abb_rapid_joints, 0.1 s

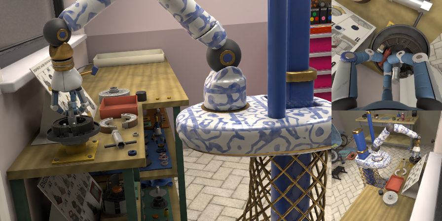R joints -1 34 23 90 -27 65 -56, 542 92 917, 0 -22 -98, 0 98 -22, 8, tips 0 -17 132, 8 6 131, -6 6 133. Torso joints 479. Camera 325 1209 1225, -5 -96 -28, -99 8 -7
MoveAbsJ [-0.8,34.1,22.7,90.0,-26.7,65.3,-56.4], vmax, fine, tool0;
g_MoveTo 7.6;
Set_thumb [0.0,-16.8,132.1];
Set_index [8.1,6.3,131.1];
Set_middle [-6.1,5.8,132.5];
Set_torso [478.7];

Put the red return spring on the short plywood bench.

MoveAbsJ [-0.8,34.1,22.7,89.9,-26.7,65.3,-56.4], vmax, fine, tool0;
g_MoveTo 0.0;
Set_thumb [0.0,-11.8,129.1];
Set_index [5.1,3.3,128.1];
Set_middle [-1.1,0.8,127.5];
